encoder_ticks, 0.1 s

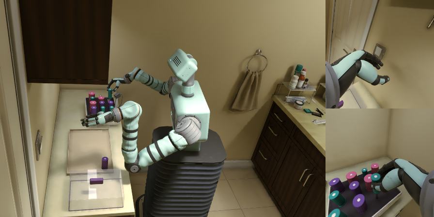R joints 6 54 18 138 70 -95 119, 452 -342 1009, 49 49 -72, 71 -71 0, 19, tips 12 22 104, 18 54 106, 4 53 106. L joints 55 14 10 132 32 -130 128, 541 266 1212, 89 -30 -33, -35 -93 -11, 31, tips 13 -17 104, 18 -61 105, 4 -61 105. Torso joints 228. Base. Camera 432 1388 2013, -16 -83 -53, -99 10 14
2115,2667,2255,3617,2839,967,3399,19,12,22,104,18,54,106,4,53,106,2679,2208,2160,3550,2408,571,3501,31,13,-17,104,18,-61,105,4,-61,105,228,0,0,2048

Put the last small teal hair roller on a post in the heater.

2116,2668,2254,3617,2838,965,3401,5,14,30,103,18,48,104,3,50,105,2679,2208,2160,3550,2408,571,3501,31,13,-17,104,18,-61,105,4,-61,105,228,0,0,2048
